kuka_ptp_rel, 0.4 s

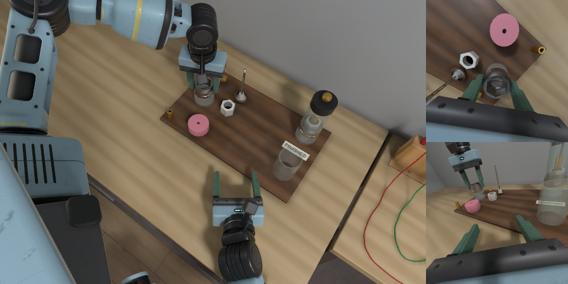R joints 80 7 -79 97 -155 28 30, 458 226 51, 32 91 -27, 94 -33 1, 80. L joints -10 116 21 96 109 -70 73, 468 497 79, 0 0 -100, -84 54 0, 57. Torso joints 403. Base. Camera 310 -16 774, 16 43 -89, 94 -33 1

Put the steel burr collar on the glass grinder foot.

L: PTP_REL {A1 -2.31, A2 -2.30, A3 4.32, A4 -0.32, A5 -2.14, A6 -2.52, A7 -50.84}
L: GRIP(46.0)
